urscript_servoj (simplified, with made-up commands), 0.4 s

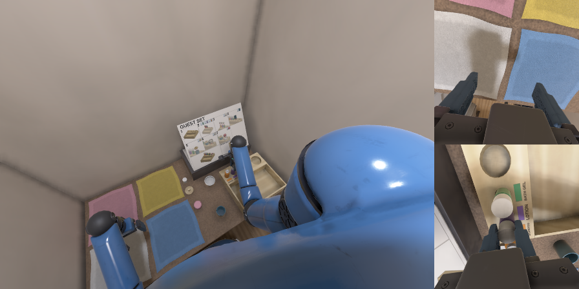R joints 21 8 97 0 -105 69, 456 -358 138, 0 1 -100, -100 0 0, 28. L joints 4 -8 119 0 -111 -4, 376 237 163, 0 0 -100, 1 -100 0, 94. Torso joints 826. Base. Camera 95 -36 927, 55 -31 -77, -49 -87 0
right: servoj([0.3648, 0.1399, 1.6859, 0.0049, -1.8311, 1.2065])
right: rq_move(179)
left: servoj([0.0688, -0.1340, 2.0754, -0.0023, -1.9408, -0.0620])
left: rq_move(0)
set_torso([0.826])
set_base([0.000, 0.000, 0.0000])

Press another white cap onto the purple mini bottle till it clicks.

right: servoj([0.3638, 0.1422, 1.6496, 0.0030, -1.7983, 1.2066])
right: rq_move(255)
left: servoj([0.0625, -0.1274, 2.0689, -0.0042, -1.9432, -0.0564])
set_base([0.000, 0.000, -0.0001])
